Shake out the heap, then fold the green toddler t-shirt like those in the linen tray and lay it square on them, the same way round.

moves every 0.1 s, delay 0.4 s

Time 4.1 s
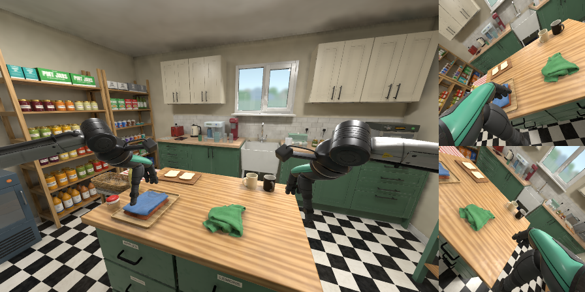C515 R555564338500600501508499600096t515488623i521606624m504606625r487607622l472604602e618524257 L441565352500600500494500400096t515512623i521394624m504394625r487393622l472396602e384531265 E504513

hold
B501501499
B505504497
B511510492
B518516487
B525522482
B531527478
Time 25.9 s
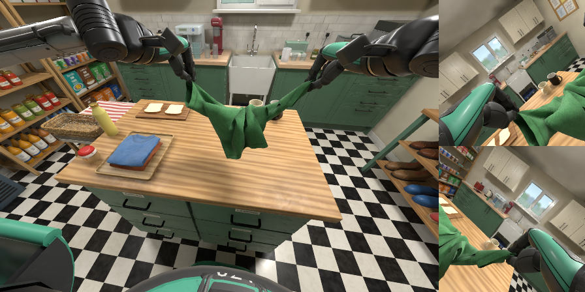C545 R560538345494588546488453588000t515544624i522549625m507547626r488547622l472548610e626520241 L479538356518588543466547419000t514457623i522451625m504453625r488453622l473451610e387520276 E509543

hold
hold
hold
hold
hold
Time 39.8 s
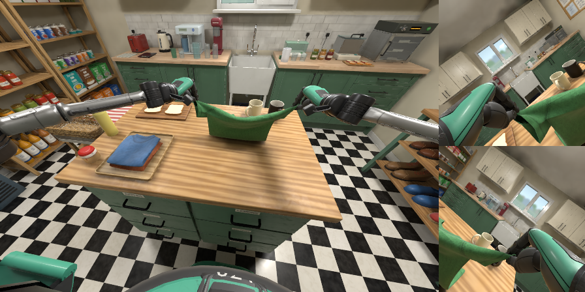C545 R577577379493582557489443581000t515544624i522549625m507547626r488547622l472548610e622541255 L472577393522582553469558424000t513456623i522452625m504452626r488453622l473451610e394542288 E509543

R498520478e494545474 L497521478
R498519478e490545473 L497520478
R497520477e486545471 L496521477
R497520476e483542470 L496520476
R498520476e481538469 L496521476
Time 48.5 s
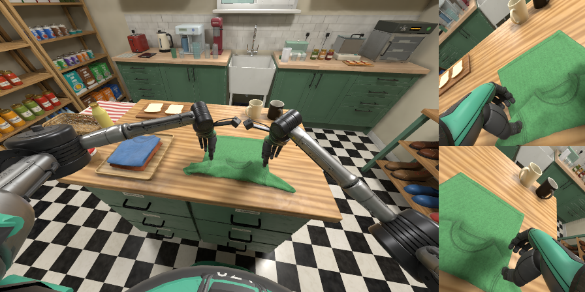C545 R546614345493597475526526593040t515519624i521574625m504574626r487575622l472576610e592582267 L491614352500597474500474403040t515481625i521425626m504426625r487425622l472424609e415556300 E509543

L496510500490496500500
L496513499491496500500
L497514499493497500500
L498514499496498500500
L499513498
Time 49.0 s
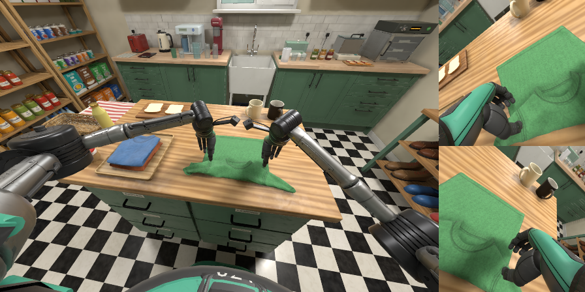C545 R546614345493597475526526593040t515519624i521574625m504574626r487575622l472576610e592582267 L489616352501594466504466406040t515481625i521425626m504426625r487425622l472424609e417557301 E509543

L500509495
L500504493e497499499
L501500491e495497499
L501500489
L500500488
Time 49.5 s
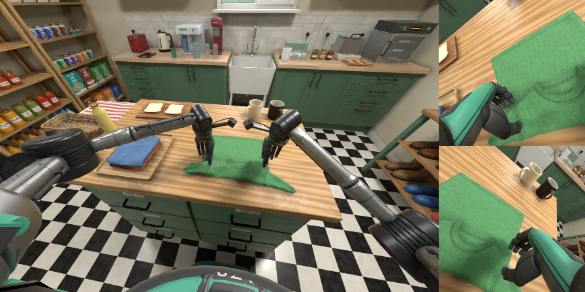C545 R546614345493597475526526593040t515519624i521574625m504574626r487575622l472576610e592582267 L488623350503590457507457410040t515481625i521425626m504426625r487425622l472424609e418559300 E509543

L500500490
L501500494
hold
hold
L500499500
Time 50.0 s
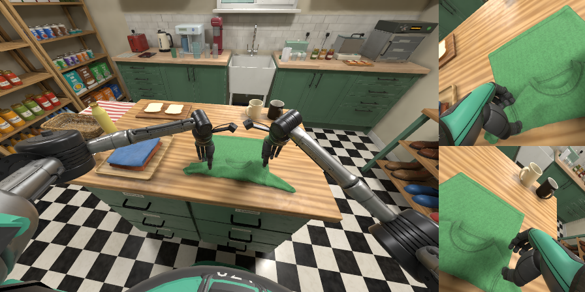C545 R546614345493597475526526593040t515519624i521574625m504574626r487575622l472576610e592582267 L489623345503591458507458410040t515481625i521425626m504426625r487425622l472424609e416559299 E509543

L500499499501500500500
L500501498508500500500
L500503497515500500500
L499503496518500501500
L500502496517500501500
L500503497514500501500
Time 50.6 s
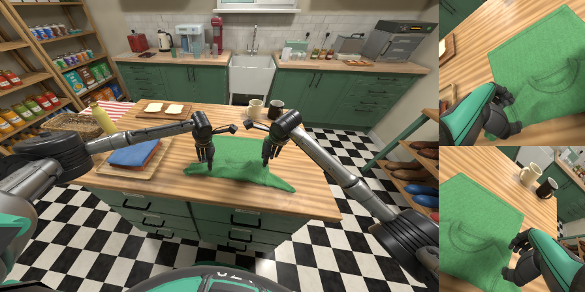C545 R546614345493597475526526593040t515519624i521574625m504574626r487575622l472576610e592582267 L489623344503591459508459409040t515481625i521425626m504426625r487425622l472424609e415559299 E509543

L501502498511500500500
L500501499506500500500
L500500499
hold
L500500500500500500500
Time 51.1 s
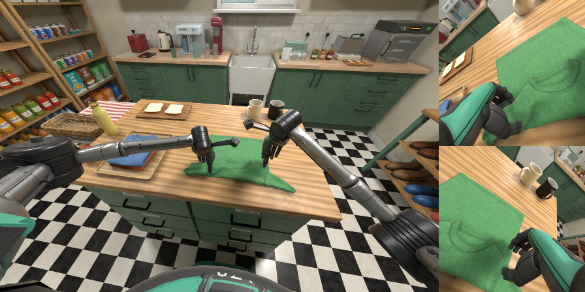C545 R546614345493597475526526593040t515519624i521574625m504574626r487575622l472576610e592582267 L489625344501599486508486401040t515481625i521425626m504426625r487425622l472424609e411561296 E509543

hold
Lt500496500i500504500m500503500r500504500l500504500
Lt500494500i500506500m500505500r500506500l500506500
L501501500t500494500i500506500m500505500
L501501500501500500500t500495500i500506500m500505500r500506500l501505500
Lt500495500i500506500m500505500r500506500l501505500
Lt500495500i500506500m500505500r500506500l500505500
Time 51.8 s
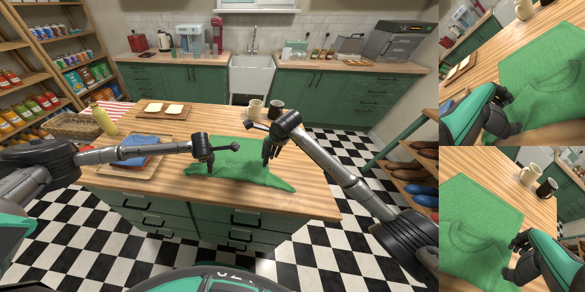C545 R546614345493597475526526593040t515519624i521574625m504574626r487575622l472576610e592582267 L489625344501599489508489401034t515478625i521429626m504428625r487428622l472427609e411561295 E509543

Lt500495500i500506500m500505500r500506500l500505500
Lt500495500i500506500m500505500r500506500l500505500
Lt500495500i500507500m500505500r500506499l500505500
Lt500494500i500507500m500505500r500506499l500505500
Lt500494500i500507500m500505500r500506500l500505500
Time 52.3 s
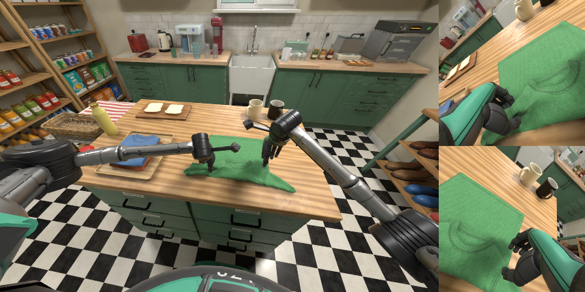C545 R546614345493597475526526593040t515519624i521574625m504574626r487575622l472576610e592582267 L489626344501600490508490401018t515470625i521438626m504436625r487437622l472435609e411561295 E509543

Lt500494500i500508499m500505500r500505500l500505500
Lt500493499i500509498m500505500r500505500l500505500
Lt500491499m500506500r500506500l500505500
Lt500494499m500506500r500505500l500505500
Li500503499m500507499r500504500l500505500
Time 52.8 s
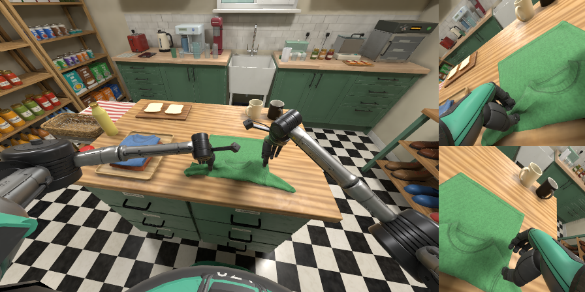C545 R546614345493597475526526593040t515519624i521574625m504574626r487575622l472576610e592582267 L489625344501600490508490401006t515465625i521445627m504443626r487445622l472442609e411561295 E509543

Lt500492498i499504499m500502499
Lt501479493i499511496m500505497
Lt503467486i498518493m501508495
Lt505459480i497522490m501511494
hold
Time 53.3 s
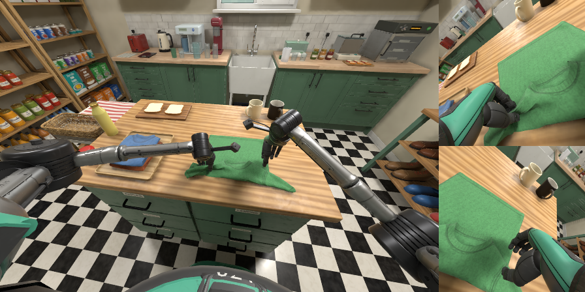C545 R546614345493597475526526593040t515519624i521574625m504574626r487575622l472576610e592582267 L489625344501600490508490401002t515465626i522448626m504449627r487452622l472449609e411561295 E509543

hold
hold
R501502497502498500500
R502505494504496499500e513497491
R503508491506494499500e519495487
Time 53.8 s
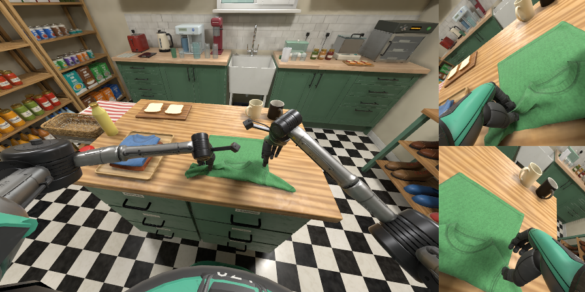C545 R546614345493597475526526593040t515519624i521574625m504574626r487575622l472576610e592582267 L489625344501600490508490401000t515463626i522449626m503448626r487453622l472451609e411561295 E509543

R503509490508493499500e519497484
R502512490508492499500 L500500500
R502513492509493499500
R501514494507495499500
R501514496505498499500
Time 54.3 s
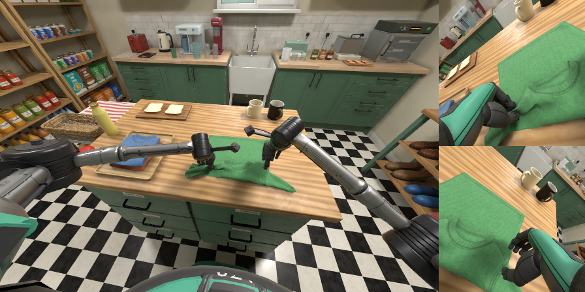C545 R547617342496598482519518596040t515519624i521574625m504574626r487575622l472576610e599581262 L489626344501600490508490401000t515463626i522449626m503448626r487453622l472451609e411561295 E509543

R500512499504500499500
R500510499
R500505499501500500500
hold
R500500500
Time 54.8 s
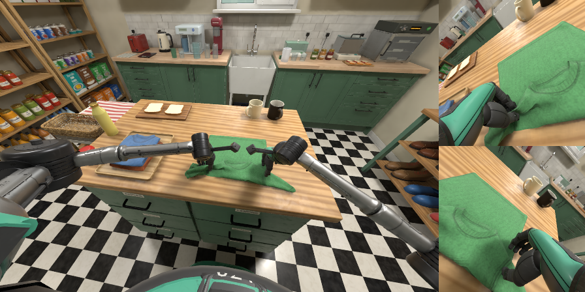C545 R548624340499600494513506599040t515519624i521574625m504574626r487575622l472576610e603582255 L489625344501600490508490401000t515463626i522449626m503448626r487453622l472451609e411561295 E509543

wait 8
R499500499501500500500t500503500i500497500m500496500r500496500l500498500
R499501498501501500500t500505500i500495500m500494500r500494500l500496500
Ri500495500
R500500499t500504500i500495500m500494500r500494500l500496500
Rt500504500i500495500m500494500r500494500l500495500
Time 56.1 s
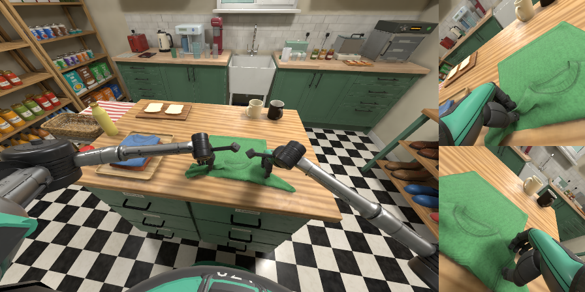C545 R548625340499600495513505599039t515520624i521574625m504573626r487574622l472576610e603583254 L489625344501600490508490401000t515463626i522449626m503448626r487453622l472451609e411561295 E509543

Ri500495500m500494500r500494500l500495500
Rt500504500i500495500m500494500r500494500l501494500
Rt500504500i500495500m500494500r500494500l501494500
Rt500504500i500495500m500494500r500494500l500494500
Rt500504500i500495500m500494500r500494500l500494500
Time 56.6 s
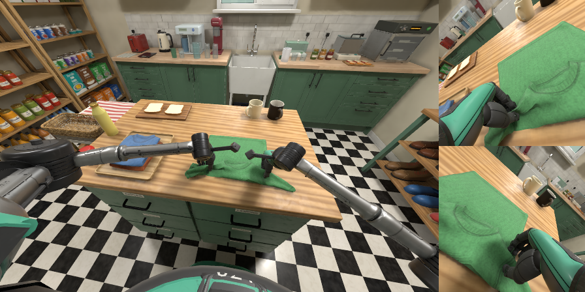C545 R548625339499600495514505599024t515526624i521566625m504564626r487564622l472569610e603583254 L489625344501600490508490401000t515463626i522449626m503448626r487453622l472451609e411561295 E509543

Rt500504500i500494500m500494500r500494500l500494500
Rt500505500i500494500m500494499r500494500l500494500
Rt500505500i500494500m500494499r500494499l500494500
Rt500505500i500494500m500494500r500494499l500494500
Rt500505500i500493499l500494499
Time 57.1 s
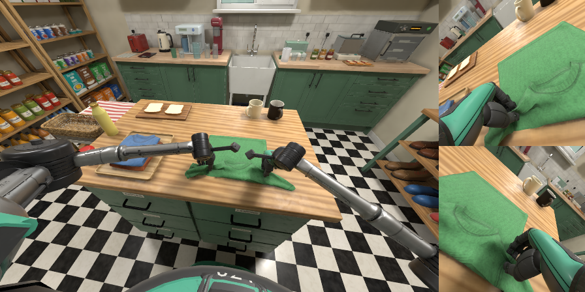C545 R548625339499600495514505599010t515531624i521558626m504554626r487555622l472559610e603583254 L489625344501600490508490401000t515463626i522449626m503448626r487453622l472451609e411561295 E509543

Rt500506500i500493498m500497500r500497500l500495499
Rt500507499
hold
Rt501516494i499492497m500495497
Rt503528488i498485494m501491495
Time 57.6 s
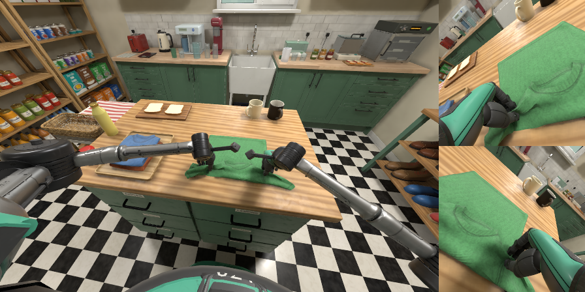C545 R548625339499600495514505599000t515535625i521551626m504548626r487548621l472551609e603583254 L489625344501600490508490401000t515463626i522449626m503448626r487453622l472451609e411561295 E509543

Rt504537481i497480490m501489493
hold
Rt505535482
hold
Rm498489494
hold
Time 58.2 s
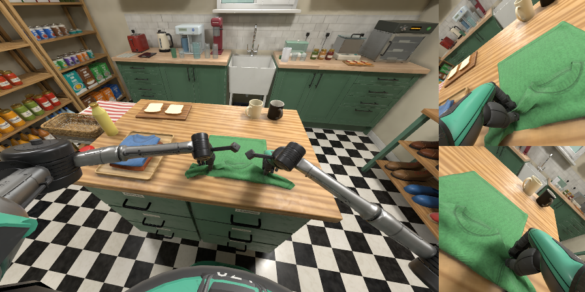C545 R548625339499600495514505599000t515539625i521550626m506548626r487547621l472549609e603583254 L489625344501600490508490401000t515463626i522449626m503448626r487453622l472451609e411561295 E509543

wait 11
R500494498501499500500 L500495499502502500500
R499489496503498500500 L499491497504505500500
R499484493505497500500 L499486494506507500500
R498482490506496500500 L499485492507509500500
R498481487506495499500 L499484490509510500500e486490494
R498482484507495499500 L497484488510511500500
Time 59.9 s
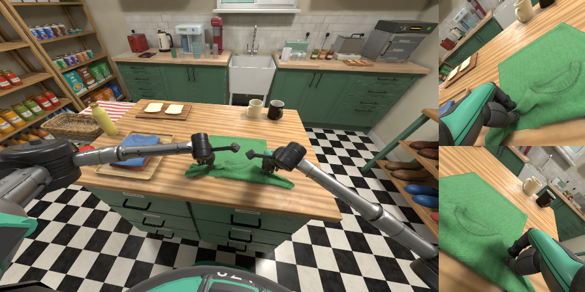C545 R548623339499600497512503599000t516539625i521550626m507549626r487547621l472549609e604582253 L489624344501600493505493400000t515463626i522449626m503448626r487453622l472451609e409561295 E509543

R497484481510495499500 L497485485512511499500
R494487479512494500500e526472488 L496489482513511498500
R494492481509495500500e531450505 L497492481513509497500
R500497489505498500500e523452511 L496493482512508497500
Re510475507 L497496485509506498500
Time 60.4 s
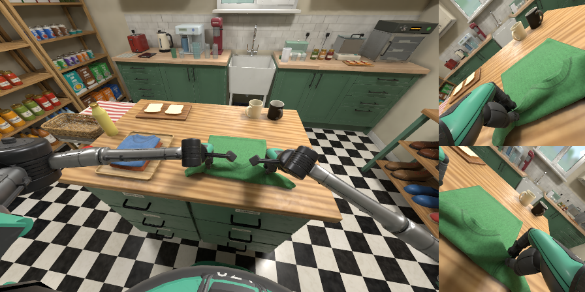C545 R546614331500599513503487599000t516539625i521550626m507549626r487547621l472549609e610579247 L488616338501599511485511402000t515463626i522449626m503448626r487453622l472451609e402557291 E509543

L498498492505504499500
L500500497
R501499500
hold
hold
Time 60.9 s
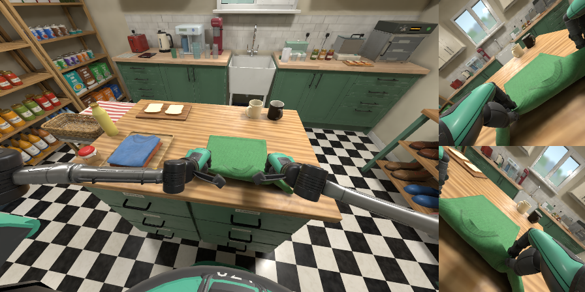C545 R546612328500598519500481598000t516539625i521550626m507548626r487547621l472549609e619563249 L487613332507596526475527407000t515463626i522448626m503448626r487453622l472451609e395557284 E509543

hold
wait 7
Re502492504
Re503485508
R500500500e504481509
Re503481509
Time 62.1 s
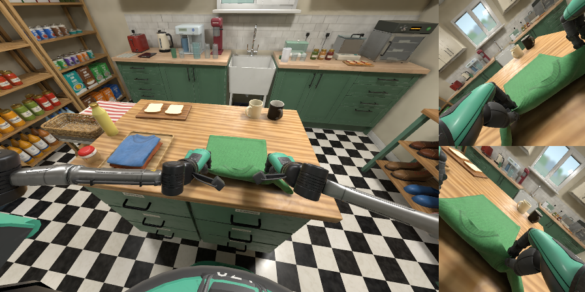C545 R546612328500598519500481598000t516539625i521550626m507548626r487547621l472549609e619563249 L487613332507596526475527407000t515463626i522448626m503448626r487453622l472451609e394557284 E509543

Re502481509
R499500498499500501500e501480510 L499500499
R496500493500503501500e499473516 L499501495502501499500
R496501487501506500500e494463524 L498502491503501499500
R496502484501509499500e487450534 L498502488504502498500
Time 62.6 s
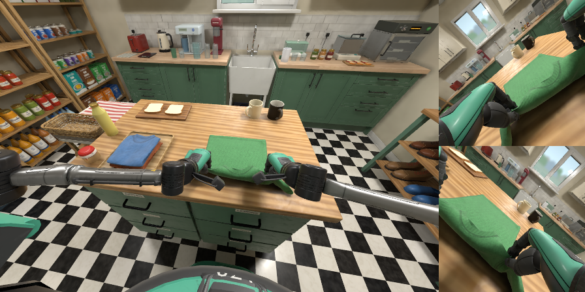C545 R546612328500598520500480598000t516539625i521550626m507548626r487547621l472549609e620555253 L487613332507596526475527407000t515463626i522448626m503448626r487453622l472451609e394557284 E509543

R500503483501510499500e480449535 L497503488504502498500
R501504482502511499500e477463531 L496505487505503498500
R500507479502512498500e474477530 L497507485506503498500
R498510477503512498500e471488531 L497510483506504498500
R497512477503511498500e469496530 L497511484505504498500
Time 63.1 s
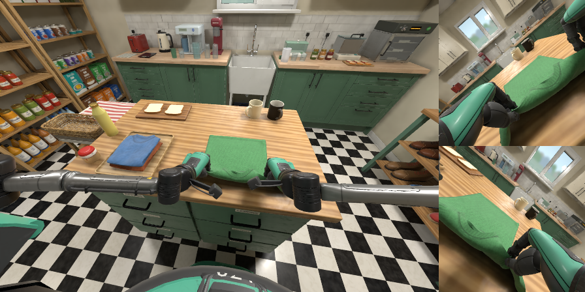C545 R545613322501598522511478597000t516539625i522550626m507548626r487547621l472549609e616535266 L486614328509595531474532409000t515463626i522448626m503448626r487453622l472451609e392557281 E509543

R497514480503509498500e471503526 L497512486504504498500
R497514484503506498500e475507521 L497512489503504498500
R498510489502504499500e481506514 L498508492503503499500
R499506494501503500500 L499505496
L500502498
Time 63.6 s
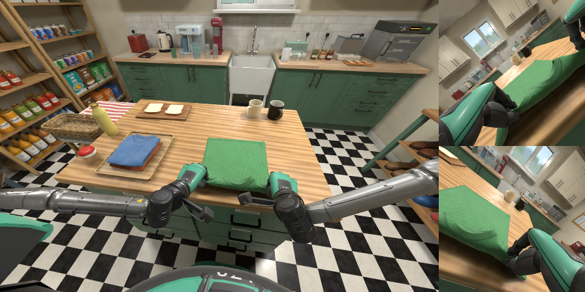C545 R545618312508596527528472592000t516539625i522550626m507548626r487547621l472549609e602529279 L485619321514591539469541414000t515463626i522448626m503448626r487453622l472451609e389559275 E509543

hold
hold
hold
hold
hold
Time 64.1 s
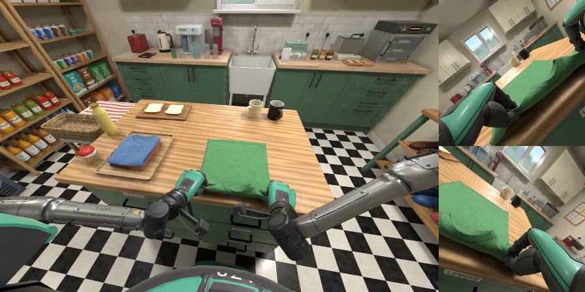C545 R544621309510595529532470590000t516539625i522550626m507548626r487547621l472549609e598531283 L485621319516590541467544416000t515463626i522448626m503448626r487453622l472451609e388560273 E509543

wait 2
R500499500 L500499501
R500494503500499499500 L501494504
R501489508501499499500 L501488507
R502484512 L501484510
R502482514501499500500 L501482512
R502479516502498500500 L502479515
R503478517502498499500 L502477516
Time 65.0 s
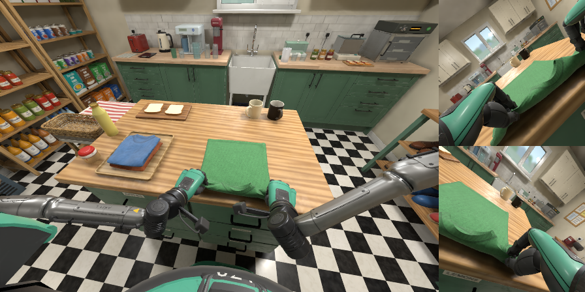C545 R544619311510595529531469590000t516539625i522550626m507548626r487547621l472549609e598530283 L485619320516590541467544416000t515463626i522448626m503448626r487453622l472451609e388559274 E509543

R503476519502498499500 L502474518
R503474521502498499500 L502473520
R503472523502498499500 L502471521
R504470524502498499500 L502470523
R504469526503498499500 L502468524e502485509
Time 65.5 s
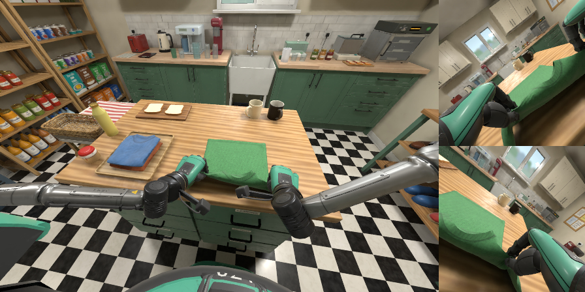C545 R546607320510594532528466590000t516539625i522550626m507548626r487547621l472549609e602521278 L486607329516590541467544416000t515463626i522448626m503448626r487453622l472451609e387555275 E509543

R504467527503497499500 L503467526
R504465528503497499500 L503464527501500500500
R504463528503496500500 L503462528502500500500
R504461528503496500500 L503460528503500499500
R504460529503496499500 L503459529502499499500
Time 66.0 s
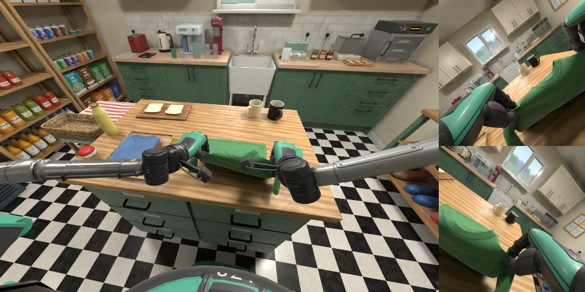C545 R547593332510593536524463590000t516539625i522550626m507548626r487547621l472549609e605512272 L487593340516590541468544416000t515463626i522448626m503448626r487453622l472451609e388548279 E509543

R504459530504496499500e507495489 L504459530502499499500
R505461531504496500500e506498491 L504460531502499500500
R506464532503496500500e503497494 L504463532503499500500e512486514
R505467533503496499500 L504467532503499499500
R504472533503496499500 L504472533
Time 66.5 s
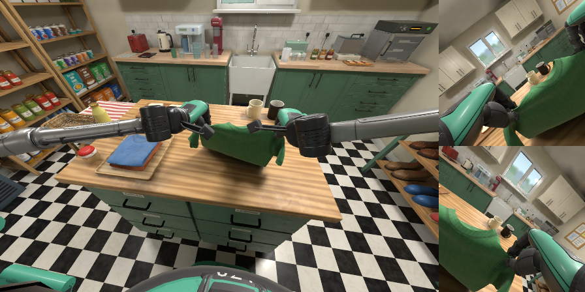C545 R549571348509591542517458589000t516539625i522550626m507548626r487547621l472549609e608506265 L488571357517588543469547417000t515463626i522448626m503449626r487453622l472451609e392543285 E509543

R504477534504496500500 L504477534502499499500
R505481535504495500500 L504480536503499499500
R506484536504494500500 L505483536503499499500
R506487536504493500500 L505486536503500499500e517494513
R506488535504494500500 L505487535503500499500
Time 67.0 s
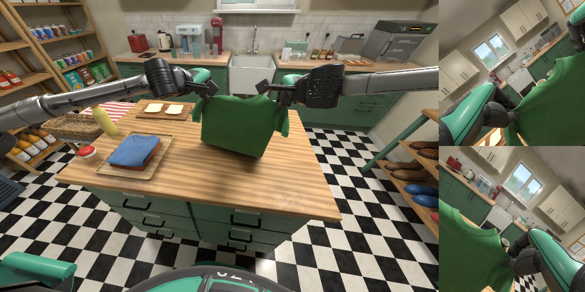C545 R551556365506588547511453588000t515539625i522550626m507548626r487547621l472549609e608504265 L490556374517587547471550418000t515463626i522448626m503449626r487453622l472451609e398537292 E509543

R506489534504494500500 L504489535503500499500
R505492533504495500500 L504491534503500499500
R505494532504495501500e488503513 L504493532503500499500
R504496531503495501500e487503513 L504494530503500499500
R504496528503496500500 L504496528
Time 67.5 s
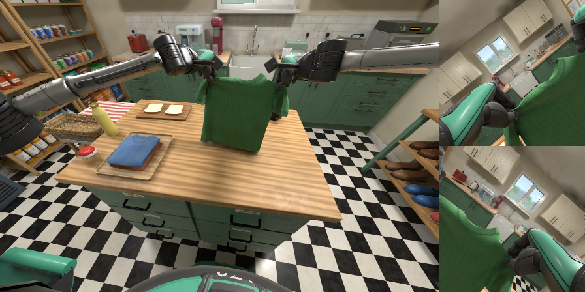C545 R554549384501585552501448585000t515539625i521550626m507548626r487547621l472549609e604505270 L492549392518585550471553420000t515463626i522448626m503449626r487453622l472451609e407535299 E509543

R504497525503497500500 L503497526502499499500
R504499522503497500500 L503498522
R503499519502497500500 L502499518502500500500
R502500511 L501499511
hold
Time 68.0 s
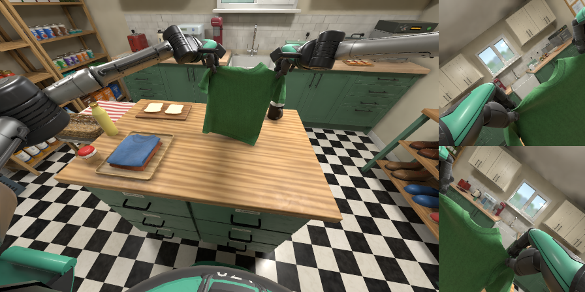C545 R556546397497583556496444583000t515539625i521550626m507548626r487547621l472549609e598506276 L494547406519583552472556422000t515463626i522448626m503449626r487453622l472451609e417534304 E509543

R500499499501500500500
hold
hold
R500500500
hold
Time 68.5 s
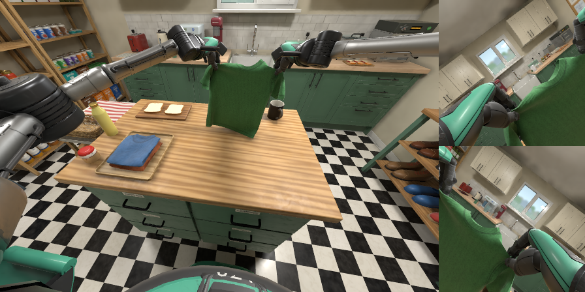C545 R556546402496582557493443582000t515539625i521550626m507548626r487547621l472549609e595508279 L495546411519582554472557423000t515463626i522448626m503449626r487453622l472451609e421535306 E509543

hold
hold
hold
hold
hold
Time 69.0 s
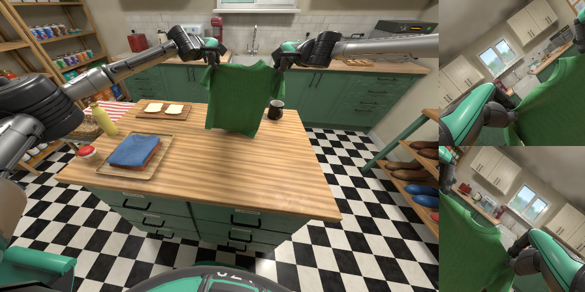C545 R556546402496582557493443582000t515539625i521550626m507548626r487547621l472549609e595508278 L495547411519582554472557423000t515463626i522448626m503449626r487453622l472451609e420535306 E509543

hold
hold
hold
hold
hold
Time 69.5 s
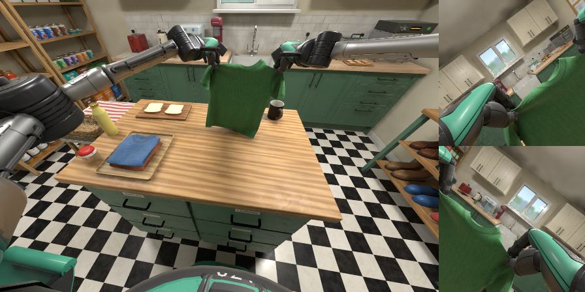C545 R556546402496582557493443582000t515539625i521550626m507548626r487547621l472549609e595508279 L495547411519582554472557423000t515463626i522448626m503449626r487453622l472451609e420535306 E509543

hold
hold
hold
hold
hold
